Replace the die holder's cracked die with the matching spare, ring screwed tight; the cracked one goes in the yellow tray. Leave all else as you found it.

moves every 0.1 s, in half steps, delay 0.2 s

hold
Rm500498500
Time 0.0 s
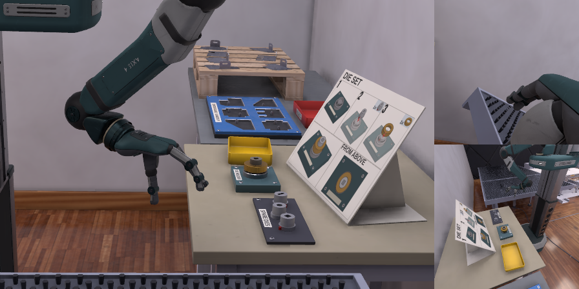C517 R485613552543588480576453456096t515488623i521606624m504606625e494517542

Ri498500500m500481499
Ri496500500m500456485
Ri495500500m501445462
Rm502459456
Ri498500500m502483469
hold
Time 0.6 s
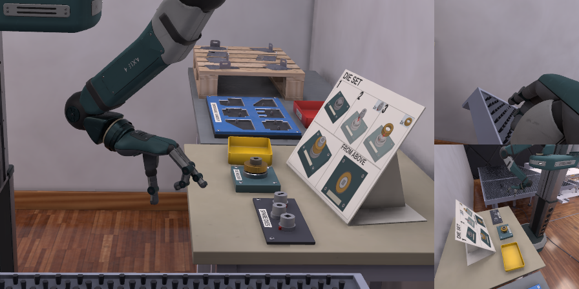C517 R485613552543588480576453456076t515488623i517605624m505553599e494517542

Rm500499494
Rt500501500i499499500m500500496
R507502515504496500500t500511501i499489501m500500497
R516504536511488500500t500509501
R527506560515482500500t500508501i500493501
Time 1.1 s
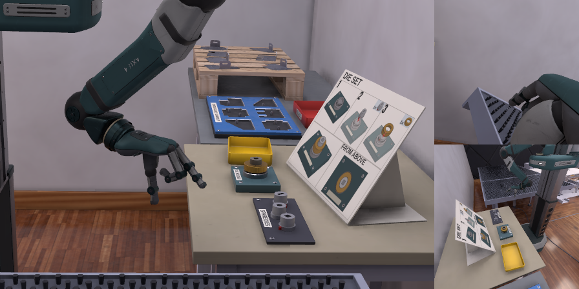C517 R486613552543588481576453456070t515489623i515604624m506544575e494517542

R535508578522476501500t500506500i501496500
R540508589525474502500t500509501i501490501m500500498
R542508593524474505500t500501500i500499500m500500499
R544508592525476506500t499500500i500501500
R544510592524478509500t500499500m500500501
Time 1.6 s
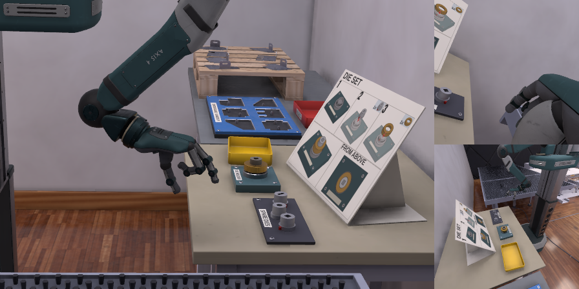C517 R495615574543590508586462465048t515503625i516588626m506544573e504512567

R545508594522480510500
R543508595522482510500
R543508595521486512500
R543510595520488515500
R543508595519490513500
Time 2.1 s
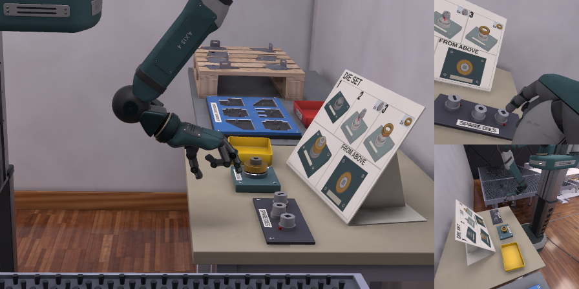C517 R507618601531589534594477474051t515502625i515592626m506544574e505502593

R543508595517492514500
R539508586515494513500
R529506570512496512500
R518502545508498507500
R508500518
